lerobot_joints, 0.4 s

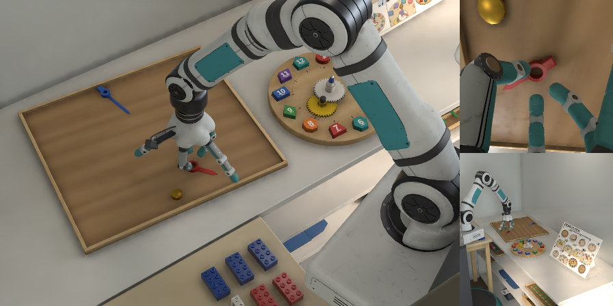R joints -7 35 108 0 37 76, 567 66 48, 0 -1 -100, 37 -93 0, 31, tips 0 -24 147, 113 -37 129, 14 19 147, -14 19 147, -113 -36 129. Torso joints 625. Base. Camera -101 772 1316, 38 -48 -79, -77 -64 2
{"j1.pos": -7.5, "j2.pos": 35.1, "j3.pos": 107.7, "j4.pos": -0.4, "j5.pos": 37.2, "j6.pos": 76.0, "grip.pos": 20, "thumb_x.pos": 0.0, "thumb_y.pos": -23.9, "thumb_z.pos": 146.7, "index_x.pos": 113.0, "index_y.pos": -36.9, "index_z.pos": 129.0, "middle_x.pos": 13.5, "middle_y.pos": 19.0, "middle_z.pos": 146.8, "ring_x.pos": -13.7, "ring_y.pos": 19.0, "ring_z.pos": 146.5, "little_x.pos": -112.5, "little_y.pos": -36.3, "little_z.pos": 129.1, "t1.pos": 625.1, "forward.pos": 0.0, "left.pos": 0.0, "turn_left.pos": 0.0}

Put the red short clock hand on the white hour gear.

{"j1.pos": -7.4, "j2.pos": 38.1, "j3.pos": 107.4, "j4.pos": -0.5, "j5.pos": 34.5, "j6.pos": 75.9, "grip.pos": 21, "thumb_x.pos": 0.0, "thumb_y.pos": -24.4, "thumb_z.pos": 146.7, "index_x.pos": 112.9, "index_y.pos": -36.4, "index_z.pos": 129.1, "middle_x.pos": 14.3, "middle_y.pos": 20.1, "middle_z.pos": 146.9, "ring_x.pos": -14.3, "ring_y.pos": 20.3, "ring_z.pos": 146.6, "little_x.pos": -111.9, "little_y.pos": -36.5, "little_z.pos": 129.4, "t1.pos": 625.1, "forward.pos": 0.1, "left.pos": 0.0, "turn_left.pos": 0.0}
